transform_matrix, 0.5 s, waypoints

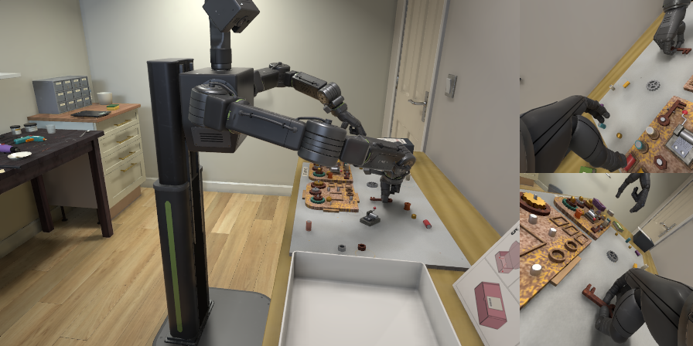R 570 -18 837, -1 0 -100, 10 99 0, 0, tips 14 28 90, 16 44 92, 5 38 52, -8 35 47, -18 35 43. L 481 281 948, 0 0 -100, -99 17 0, 58, tips 13 -4 105, 20 -75 106, 5 -75 106, -8 -33 55, -18 -33 49. Base. Camera 348 -1101 1314, -15 93 -35, 99 16 0
right matrix: -0.994 0.105 -0.007 0.570 0.105 0.995 -0.001 -0.018 0.006 -0.001 -1.000 0.837; gripper: 0.000; thumb: 0.014 0.028 0.090; index: 0.016 0.044 0.092; middle: 0.005 0.038 0.052; ring: -0.008 0.035 0.047; little: -0.018 0.035 0.043
left matrix: -0.172 -0.985 -0.004 0.481 -0.985 0.172 0.000 0.281 0.001 0.004 -1.000 0.948; gripper: 0.058; thumb: 0.013 -0.004 0.105; index: 0.020 -0.075 0.106; middle: 0.005 -0.075 0.106; ring: -0.008 -0.033 0.055; little: -0.018 -0.033 0.049
base: 0.000 0.000 0.000

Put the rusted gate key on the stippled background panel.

right matrix: -0.951 -0.309 -0.008 0.568 -0.309 0.951 -0.002 -0.024 0.008 0.000 -1.000 0.835; thumb: 0.016 0.039 0.085; index: 0.019 0.033 0.084; ring: -0.009 0.036 0.047
left matrix: -0.172 -0.985 -0.005 0.481 -0.985 0.172 0.001 0.281 0.000 0.005 -1.000 0.948; index: 0.021 -0.075 0.105; ring: -0.008 -0.034 0.055
